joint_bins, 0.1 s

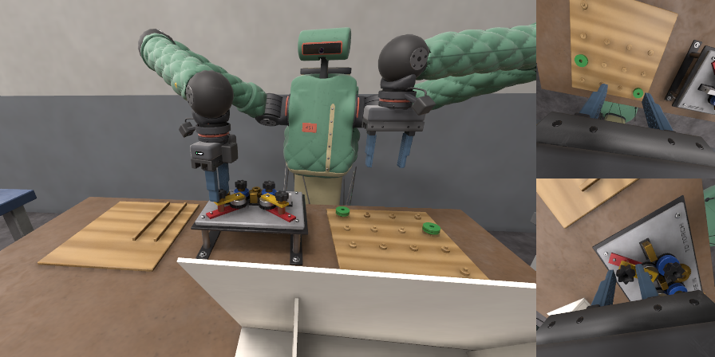R joints 125 35 -125 95 117 -75 145, 824 -185 131, 0 0 -100, -99 11 0, 34. L joints 123 44 -110 110 -68 86 69, 708 172 189, 0 0 -100, 14 -99 0, 60. Torso joints 532. Camera 1300 44 376, -90 -22 -38, -23 97 -1

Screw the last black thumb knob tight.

128 128 128 128 128 127 128 138 128 128 128 128 128 128 128 138 128
